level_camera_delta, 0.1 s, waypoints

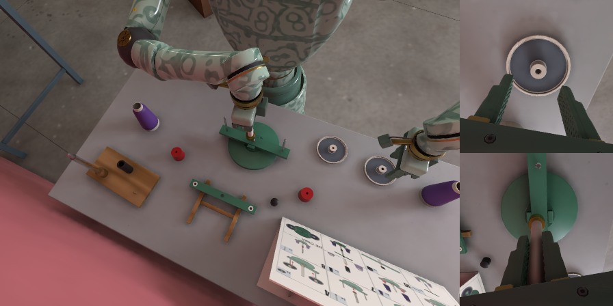R 4 592 316, 3 100 0, 26 -1 97, 15. L 394 687 221, -1 100 0, 41 1 91, 54. Base. Camera 748, -7 93 37, 100 8 0

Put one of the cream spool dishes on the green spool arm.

R508508502500500500485 L495512503500500500500 B500500500
